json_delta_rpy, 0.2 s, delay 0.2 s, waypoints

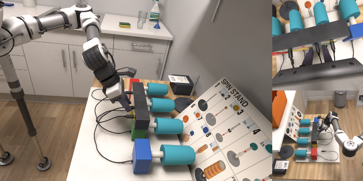R 724 -4 136, 53 10 -84, 18 -98 0, 30. Camera 756 -500 553, -2 82 -57, 99 11 13

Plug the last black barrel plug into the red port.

{"arm": {"position": {"x": -24.6, "y": 10.9, "z": 23.5}, "rotation": {"roll": 0.2, "pitch": 0.0, "yaw": -0.6}}}
